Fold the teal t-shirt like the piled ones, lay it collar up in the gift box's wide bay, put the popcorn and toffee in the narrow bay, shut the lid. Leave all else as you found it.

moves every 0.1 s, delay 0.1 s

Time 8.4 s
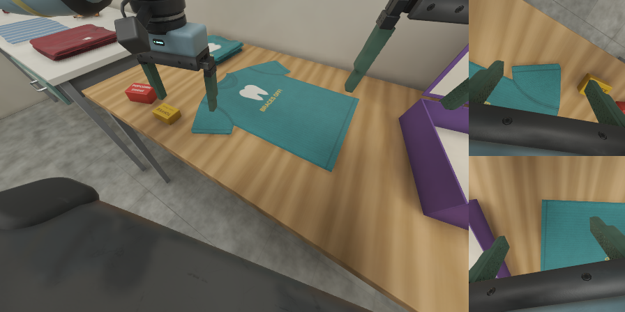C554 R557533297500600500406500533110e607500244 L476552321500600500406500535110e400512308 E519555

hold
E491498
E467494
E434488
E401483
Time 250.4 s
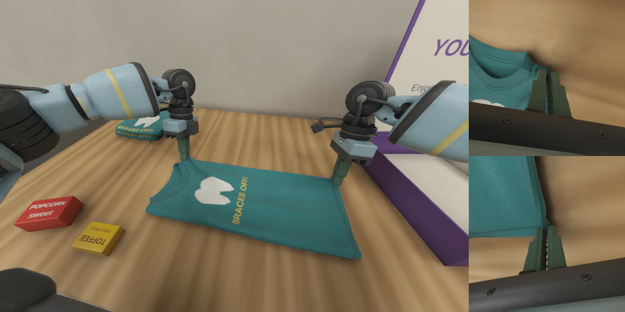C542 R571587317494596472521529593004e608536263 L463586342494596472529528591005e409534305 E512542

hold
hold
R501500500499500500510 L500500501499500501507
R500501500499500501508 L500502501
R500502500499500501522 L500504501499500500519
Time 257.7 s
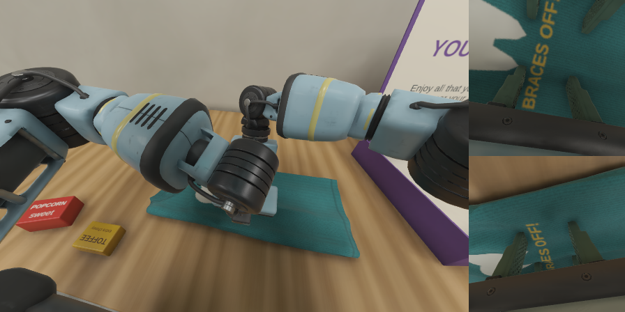C542 R512589318493594467598500478047e566527279 L507589299507594534598500478047e431528308 E512542

L500504501
hold
R500504500500500500492 L500503501500500500493
hold
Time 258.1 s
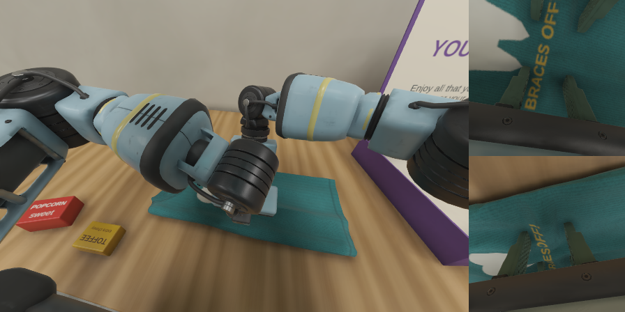C542 R511589318493594467598500478038e566527279 L507589299508594534598500478045e431528308 E512542

L500504501
hold
R501504499499500500492 L500504500500500500490
L500504500499500500490
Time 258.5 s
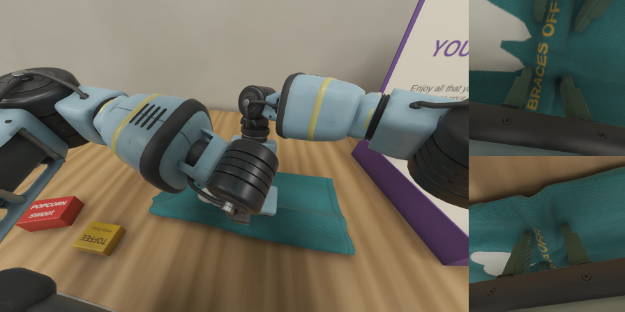C542 R511589318493594467598500478032e566527279 L507589299508594534598500479032e431528308 E512542

R500504500
hold
R500504500500500500492 L500503500500500500493
hold
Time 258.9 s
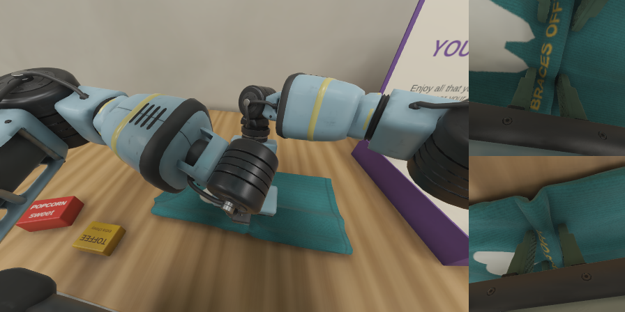C542 R511589318493594467598500478024e566527279 L507589299508594534598500479030e431528308 E512542

L500504500
hold
R500505499500500500490 L500504501499500501490
R500504499500500500490 L500504501499500501490
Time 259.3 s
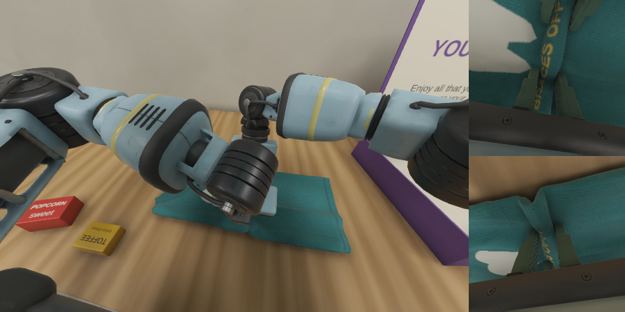C542 R511589318492594467598500478014e566527279 L507589299507594534598500479014e431528308 E512542

R501504500
hold
R500504500499500499494 L500504500500501500494
hold
R500505500
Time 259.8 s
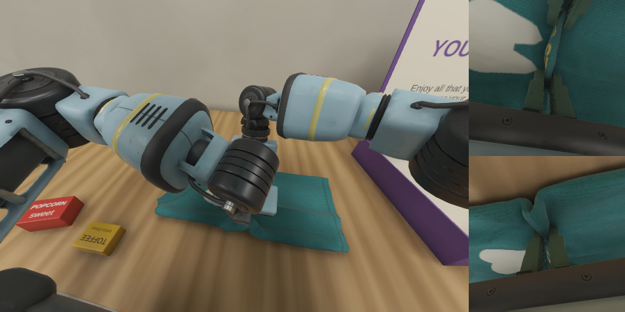C542 R511589318493594467598500478008e566527279 L507589299508594534598500478009e431528308 E512542

hold
L499504501499500500495
R500504500 L499504501499500500495
hold
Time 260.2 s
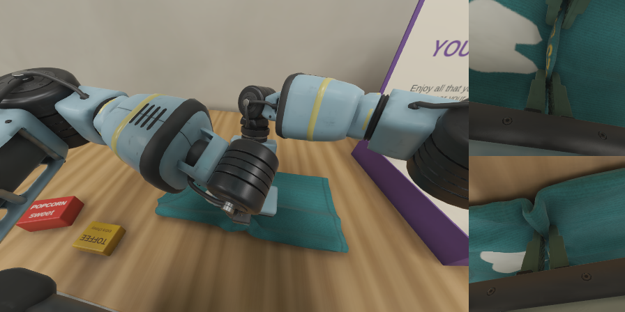C542 R511589318493594467598500478008e566527279 L507589299508594534598500478006e431528308 E512542

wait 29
R500505500
hold
R500504500
L499505501
hold
L499504500
hold
hold
hold
hold
L499505501
hold
L499504500
hold
hold
hold
L499505501
hold
L499504500
hold
hold
hold
R501504500 L499503500500500501500
R501504501500500501500 L499501499
R501501501 L499498499
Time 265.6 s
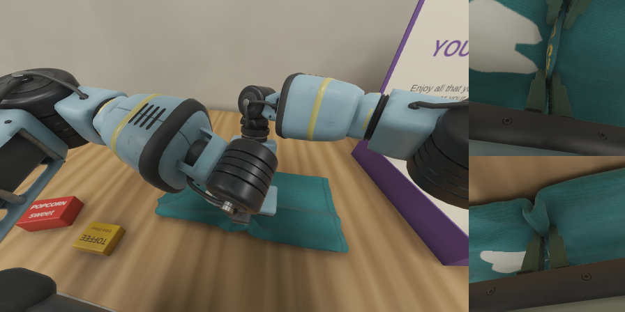C542 R511589318493594467598500478008e566527279 L507589299508594534598500478006e431528308 E512542

R501498501 L500495500
R501493500 L500491500
R500489500 L500488500
R500486500 L500486500
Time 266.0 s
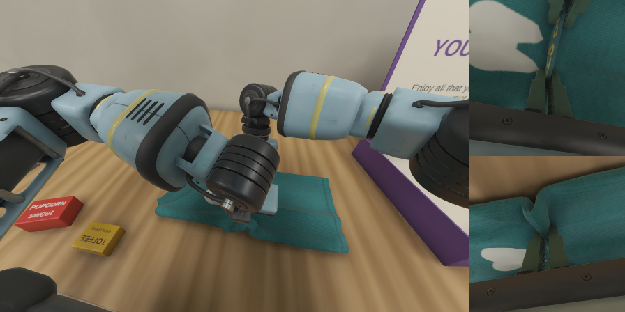C542 R512587318492594467598501478007e567526279 L507586298507594534598500478006e431526307 E512542

R500484500 L500484500
R500482500 L500482500
R500481500 L500480500
R500480500 L500481500
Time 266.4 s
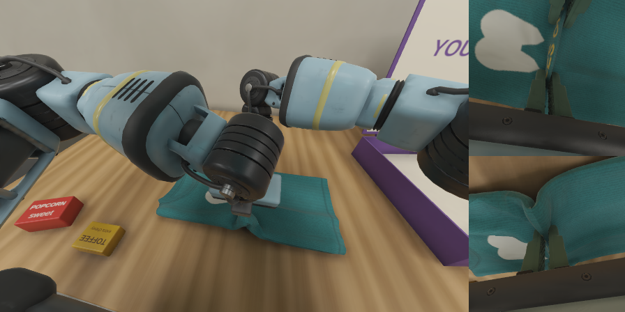C542 R512579318492594467598501478007e566522278 L507578298507594534598500478006e430522306 E512542

R500481500 L500481500
R500481500 L500480500
R500481500 L500480500
R500480500 L500481500
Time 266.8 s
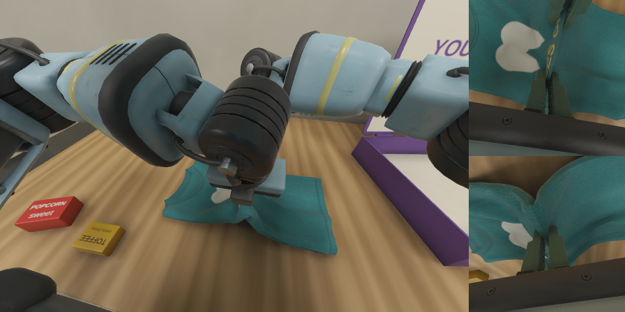C542 R512571318492594467598501478007e565518277 L507570298507594534598500478006e429518305 E512542

R500481500 L500481500e500487495
R500481500 L500481500
R500482500 L500481500
R500482500 L500481500
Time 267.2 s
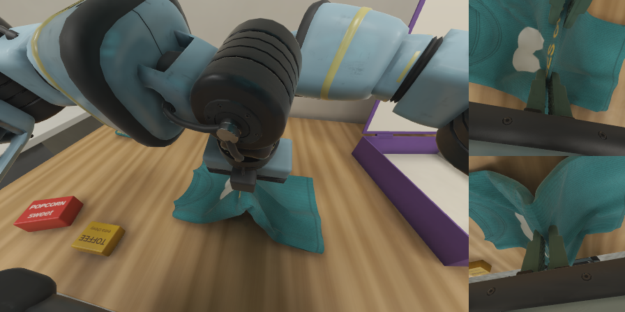C542 R512562318492594467598501478007e564515276 L507561298507594534598500478006e429512303 E512542

R500482500 L500482500
R500482500500501500500 L500482500500501500500
R501482500500502500500 L500482500500502500500
R501483500500503500500 L499483501500503500500
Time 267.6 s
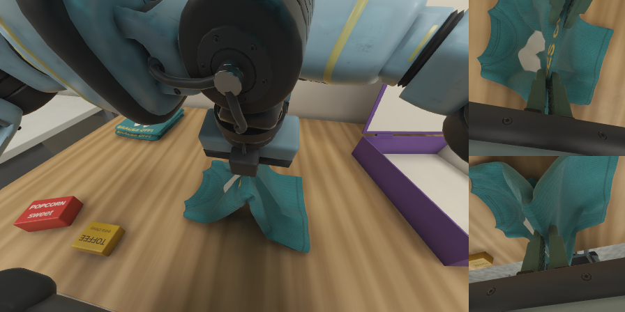C542 R512554318492594467597501477007e562511275 L507553298508594534597500477006e428509302 E512542

R501484501500503500500 L499483501500503500500
R501484501500503500500 L499484501500503500500
R501484501500504500500 L499485501500504500500
R502485500500504500500 L499485501500504500500
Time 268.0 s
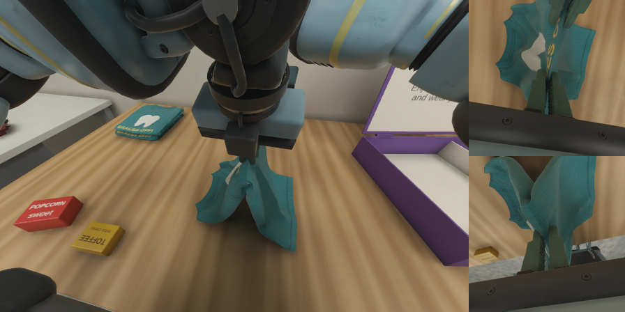C542 R512547318490594467596501474007e561509274 L507547299509594533596500473006e428507301 E512542

R502486500500504500500 L499485502500504501500
R502486501500504500500 L499485502500504501500
R502486501500505500500 L499486502500505501500
R502487501500506501500 L498487503500506501500
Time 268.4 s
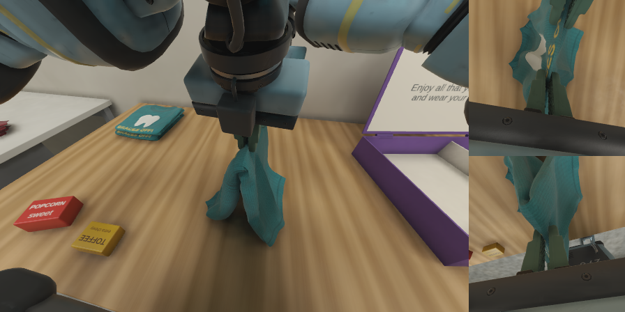C542 R513540318488594468594501467007e560506273 L506539299510594532594501467006e427505300 E512542

R503488502500506502500 L498488503501507501500
R503488502501507502500 L499488503501507501500
R502489502501507501500 L499489503501506502500
R502491502501506501500 L499491503501506502500
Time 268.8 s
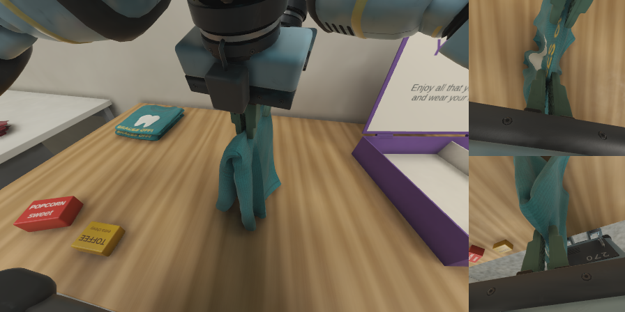C542 R514535319483594470591503459007e561505272 L506534301512594532591503458006e426504299 E512542

R502493501500505501500 L499493503500505501500
R502494501500504501500 L498494503500504501500
R501496501501503501500 L499495502501504501500
R501497501501502501500 L500497501
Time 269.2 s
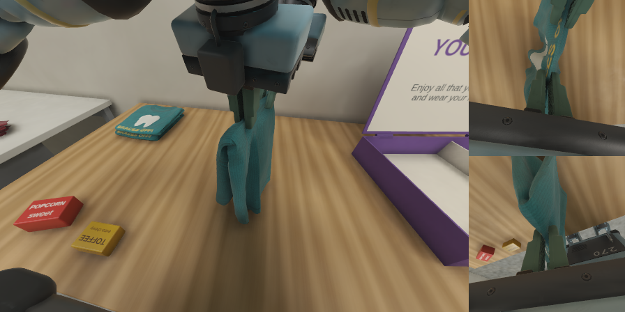C542 R515532319479594472587505451007e563503271 L505531302512594532587506451006e426503299 E512542

R501498500 L500498500500501500500
R500499500500501500500
hold
hold
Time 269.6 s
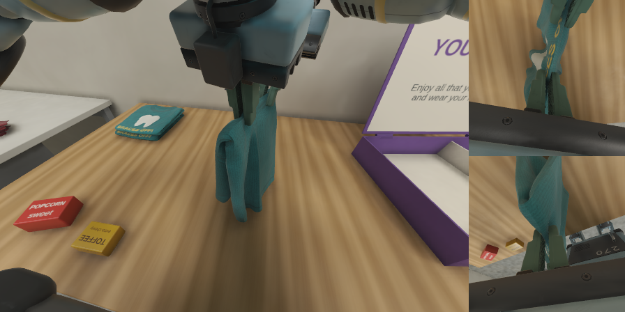C542 R515531319478594473586506449007e563503270 L505530302512594532586506450006e426503299 E512542

hold
hold
hold
hold
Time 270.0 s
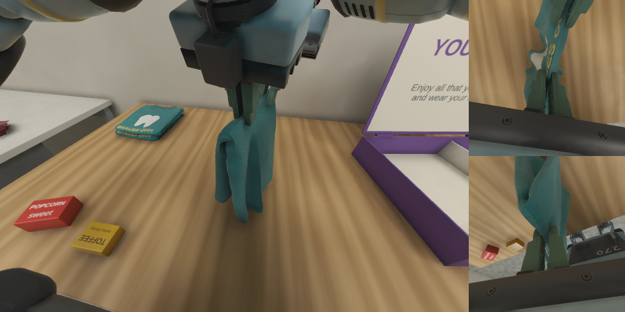C542 R515531319478594473586506449007e563503270 L505530302512594532586506450006e426503299 E512542

L500500500500501500500
hold
hold
hold
